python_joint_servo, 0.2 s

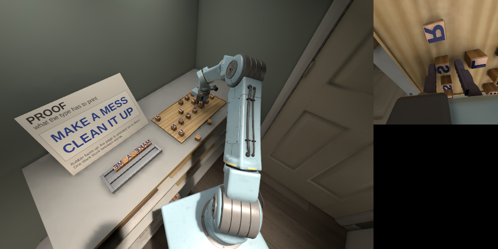R joints 29 51 24 82 -40 62 -133, 641 -150 37, -1 0 -100, 87 49 -1, 34. Torso joints 461. Head -18 49. Camera 14 160 645, 63 -21 -75, -31 -95 0
arm.servo_j([0.499, 0.891, 0.426, 1.428, -0.706, 1.077, -2.326])
arm.gripper.move(0.034)
torso.move(0.461)
head.move(-0.320, 0.851)

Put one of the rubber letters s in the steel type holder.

arm.servo_j([0.498, 0.894, 0.426, 1.425, -0.707, 1.077, -2.326])
